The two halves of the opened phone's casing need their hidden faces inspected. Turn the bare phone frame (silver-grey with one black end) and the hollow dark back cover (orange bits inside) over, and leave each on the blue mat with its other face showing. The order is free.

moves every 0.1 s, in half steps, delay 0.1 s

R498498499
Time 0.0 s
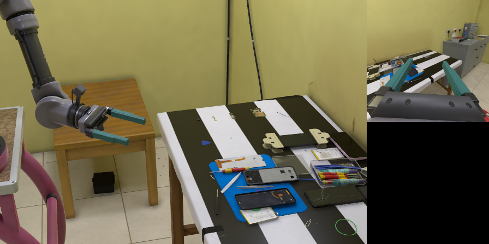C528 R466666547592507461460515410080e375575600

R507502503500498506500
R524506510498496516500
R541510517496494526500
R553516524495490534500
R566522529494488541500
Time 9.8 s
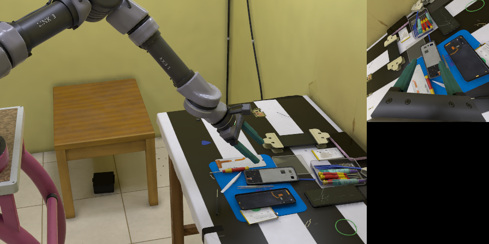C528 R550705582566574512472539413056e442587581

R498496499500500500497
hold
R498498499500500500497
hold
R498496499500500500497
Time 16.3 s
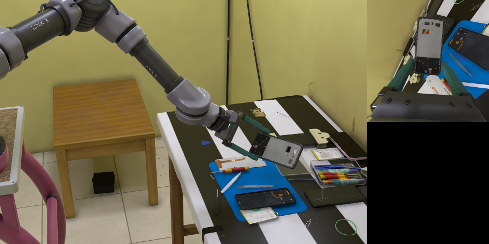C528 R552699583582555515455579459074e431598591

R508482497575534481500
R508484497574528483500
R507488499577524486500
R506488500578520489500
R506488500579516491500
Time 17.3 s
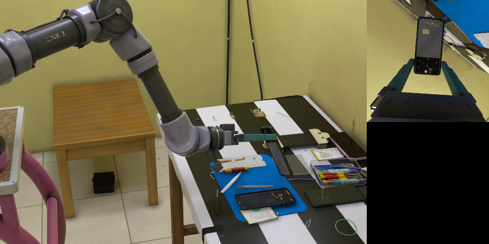C528 R557693583596511524473538588074e450601577

R501494503553500513497
R500496500537500511497
R498498499521500506497
R498498499508500501497
R497498501502500501497
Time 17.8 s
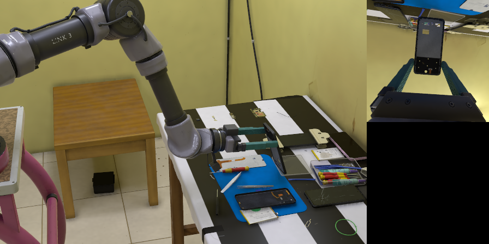C528 R558693584596511527472500596074e455599571

hold
R498496499498500499497
R498496499498500499497
hold
hold
R498508499
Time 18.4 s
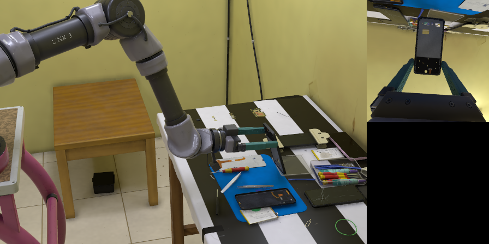C528 R558693584596511527472500596074e455598572

R496518498501500498497
R491524496503498499497
R484522496501498503497
R475518492496500509497
R465514490496500516500
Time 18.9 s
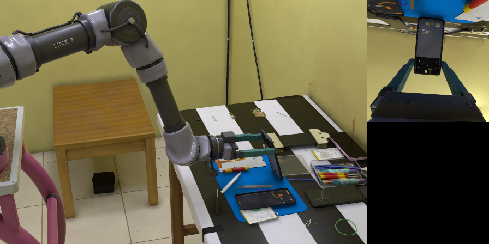C528 R555699583595513528472500596074e456602572

R460514488494500526500
R459518490491500533500
R461518489490500535500
R465520490489500537500
R469520492489500537500
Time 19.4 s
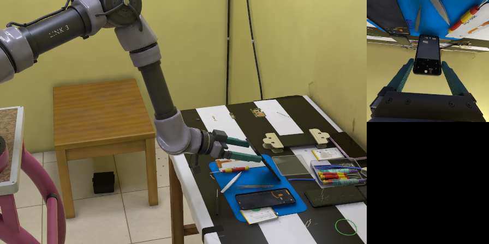C528 R544705580587542526472499596074e454588571

R471522492489500537500
R473522491489500537500
R477522493489500539500
R479522494489500539500
R479524494489500539500
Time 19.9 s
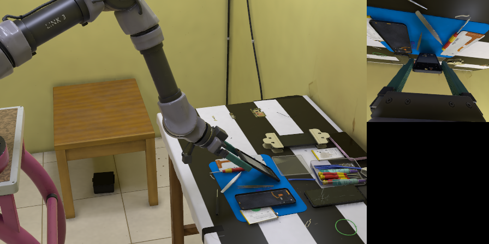C528 R538711578567571520472500596074e455577565

R479528494490500539500
R483530495489500539500
R484532496489500537500
R484532496490500535500
R487530495491500533500
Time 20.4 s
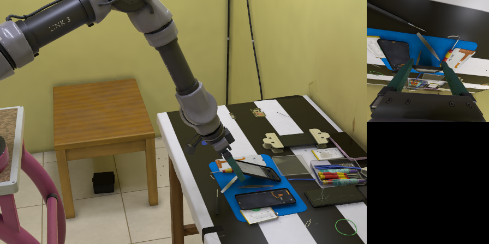C528 R533720576539591511472500596074e463577554

R490528498493500527500
R492524499496500520500
R494520498497500514500
R496512498498500510500
R496508500497500507500
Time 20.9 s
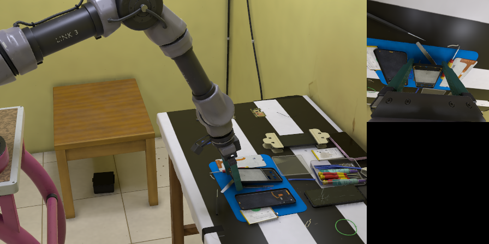C528 R532727576522597507472500596074e469584548

R497502501
hold
R498498499
hold
R498498499500500500510
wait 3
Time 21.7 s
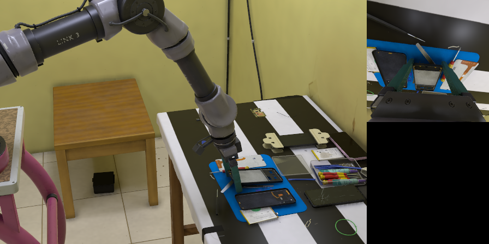C528 R531728576520598506472500596074e469585548

hold
hold
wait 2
R498484499
R498468499
R499458493502502496500
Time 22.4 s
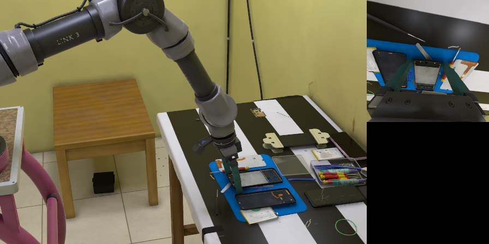C528 R531726576520598506472500596080e469582548

R501456481501502492500
R506458459500504485500
R510466439499506476500
R510484428499506471500
R511500427501506472500
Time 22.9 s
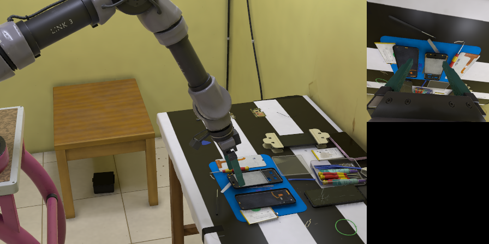C528 R534716563537593505476504597080e464572549

R508514438501506477500
R506520453499504482500
R504520474498502488500
R501516487499502493500
R498508495
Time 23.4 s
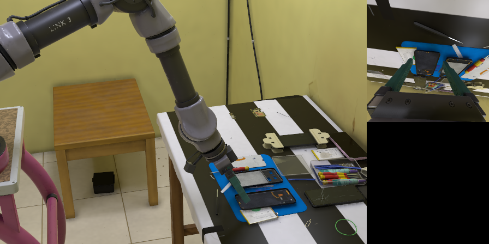C528 R536721553550587504480507598080e464578553

R498500499501500498500
hold
hold
hold
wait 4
R501504498
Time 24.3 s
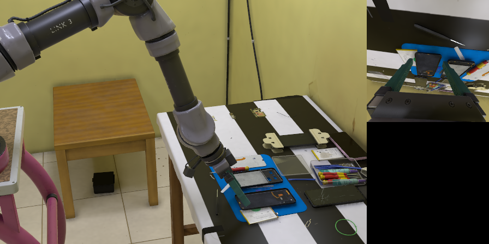C528 R536722553551586504480507598080e464578553

R503512499499502502500
R503514499
R503512499
R503508499
R502506501
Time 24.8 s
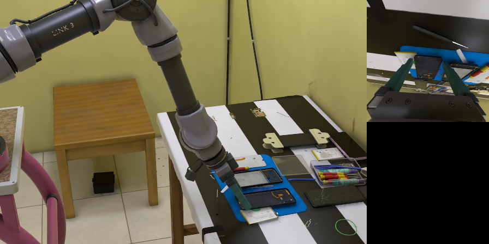C528 R537726552550587503481507598080e465582553

R500504500
R500502500
hold
R498498499
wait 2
R498498499498500499496
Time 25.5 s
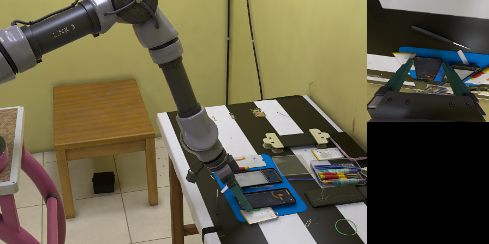C528 R537727552550587503481507598080e465583553

hold
hold
hold
hold
R498498499500500500496
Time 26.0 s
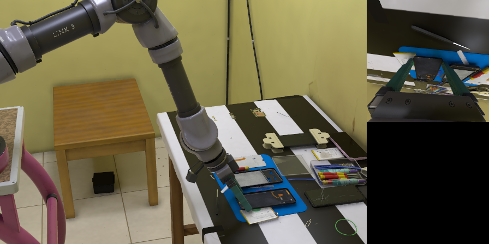C528 R537727552550587503481508598078e465583554

hold
hold
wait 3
R500484500
R500468500501500498500
R502448501504502495500
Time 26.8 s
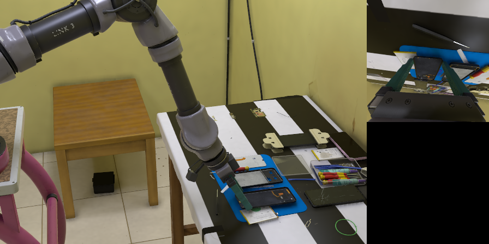C528 R537724552550586503481507598078e465580553

R506434500510510491500
R513428501525528486500
R519430501542546483500e497454471
R522436500553554483500
R521444502558556480500
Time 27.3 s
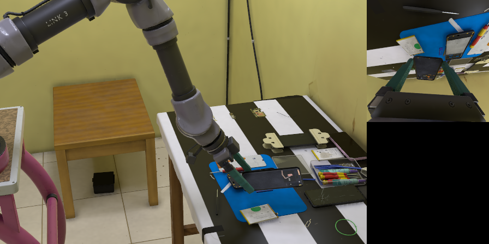C528 R541706553563577509512479597078e463567546

R523454501560554481500
R523460501563552483500
R523464501568548482500
R524468504570546483500e536518422
R524474504571542486500e536530422
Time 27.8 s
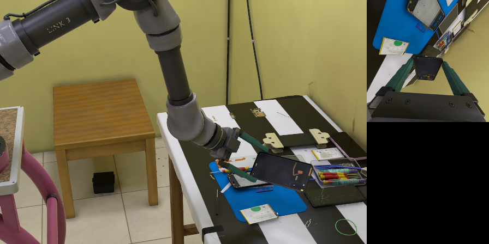C528 R548696553580558515543426551078e471567526

R522478505574540487500e536538417
R523480503576536488500
R524482505578534489500
R524484505579530491500
R522486505580528494500
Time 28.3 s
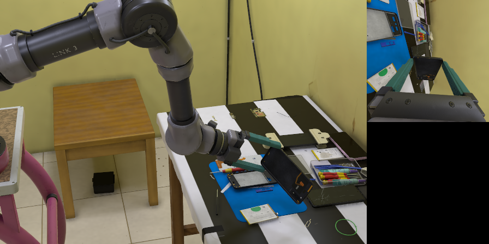C528 R555691554591537520541413474078e481580503

R522488505581524497500
R521488506581522497500e514576424
R519490508582520501500e507576429
R516494509581518507500e502574432
R513494505573514511500e497562438
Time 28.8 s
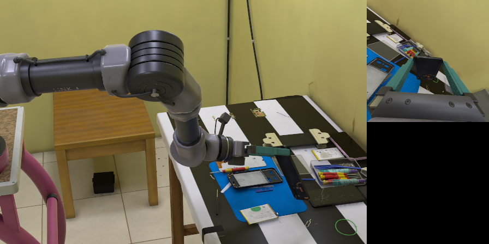C528 R562689556595522521529460413078e484600482

R508496506563512511500e494550450
R505496504548508509500e494542461
R501496503532506507500e493540465
R497496501516504504500e495526476
hold
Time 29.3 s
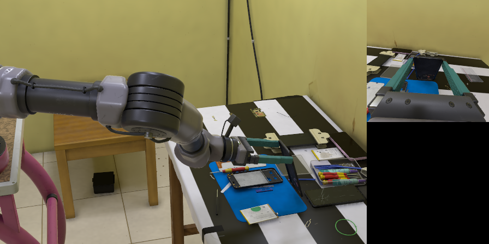C528 R563689556595521522522500403078e482612472

hold
hold
R498508504501498498500
R498518504
R493524501
R485526500e496534490
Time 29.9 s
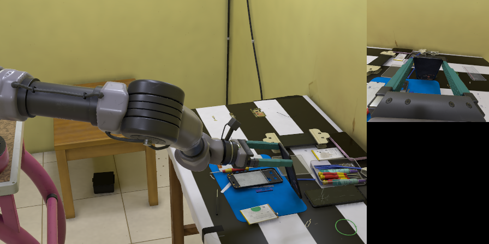C528 R563693556595520523523500403078e482615472

R476520496498500506500e492530473
R466512493497500514500e492506473
R458514491495500522500e497476481
R455518493493500527500e499458493
R458522491493500532500e500448500
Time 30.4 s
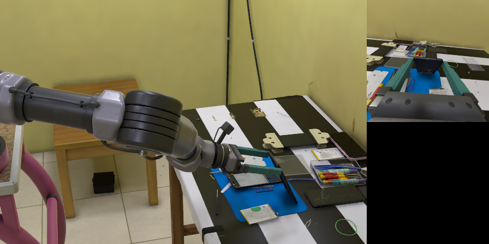C528 R554698555591535522523500403079e481614467

R460524492492498536500
R464526494491498537500
R468528493492500536500
R470528494492500536500e503438534
R474528496491500537500e502430548
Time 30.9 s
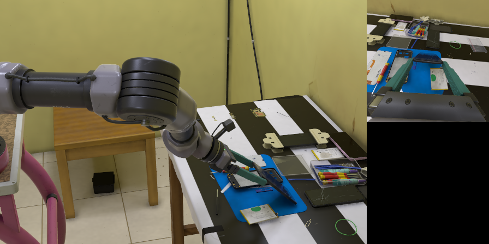C528 R544706552575564518524500403078e481599472

R476528496491500537500
R476530495489500537500
R476532495487500538500
R477532497487502536500
R482534497488502534500
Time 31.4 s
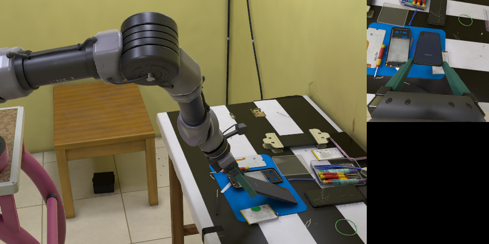C528 R538716551546588509523498403079e482585488

R484536496488500534500e503494566
R487534499488502530500e505514545
R489532500490502524500e508530523
R489526500493500517500
R492520499497500514500
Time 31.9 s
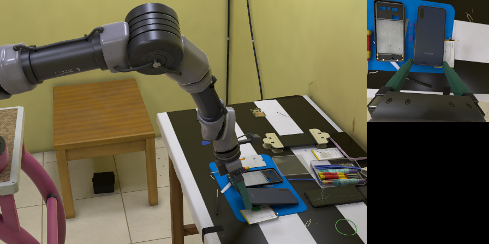C528 R536724550527596502523495403078e483588498

R494516500498500510500
R496510498498500506500
hold
R497498501
hold
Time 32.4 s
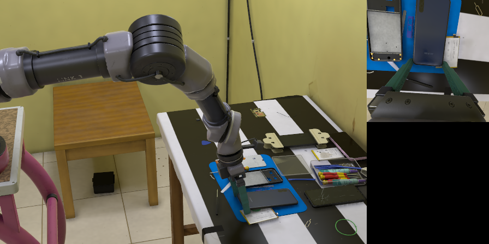C528 R535727550521598500524495403078e484592497

hold
R499498502500500500510
hold
R497496501
hold
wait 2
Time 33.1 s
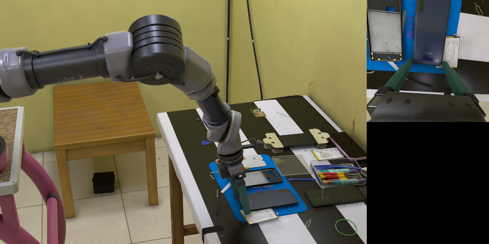C528 R535727550521598500524495403080e484593497

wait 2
R496488500
R494476500
R489462500
R484450498
R480436496503500497500
R474430496504500495500e481434477
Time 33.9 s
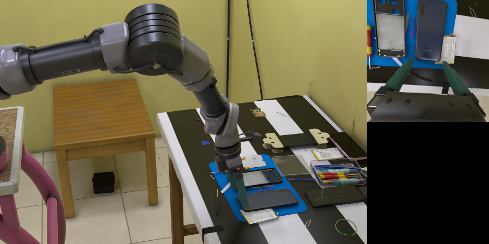C528 R532718550522598501524496403080e481581495

R470428494504498495500e476432475
R469432492506498496500
R471440492506500496500
R476454495503500497500
R483468499
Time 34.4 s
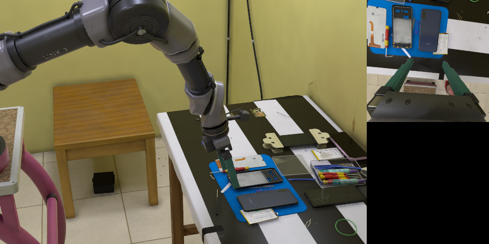C528 R525701548526596506524499403080e474564491

R487478499501498498500
R494486500
hold
hold
hold
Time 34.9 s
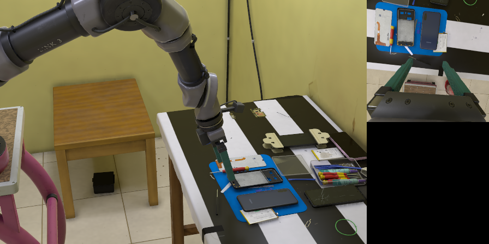C528 R523697548527596507525500403080e473562490

hold
hold
R498498499
hold
hold
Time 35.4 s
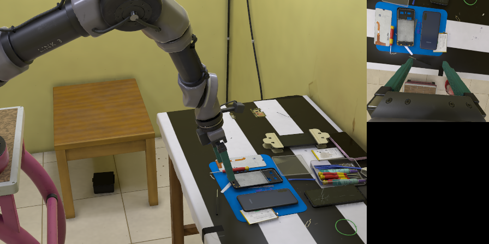C528 R523697547527596507525500403080e473562490

hold
hold
hold
hold
hold
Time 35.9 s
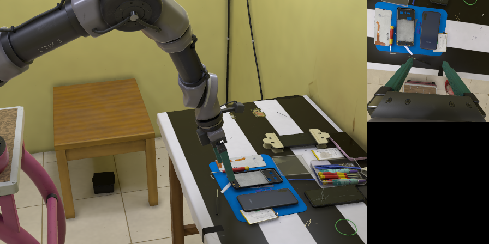C528 R523697547527596507525500403080e473562490

done
